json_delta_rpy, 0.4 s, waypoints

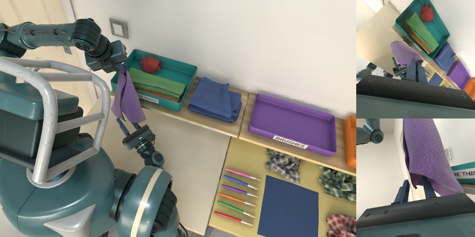R 390 42 358, 45 81 37, 87 -49 0, 33. L 413 40 594, 45 -10 -89, 44 -84 32, 3. Base. Camera -127 -306 1167, 59 14 -80, 33 -94 7

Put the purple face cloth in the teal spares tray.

{"right": {"position": {"x": 1.5, "y": 0.4, "z": 1.8}, "grip": 0.14}, "left": {"position": {"x": -0.1, "y": 0.2, "z": 0.0}, "rotation": {"roll": 0.0, "pitch": 0.0, "yaw": 0.1}}}
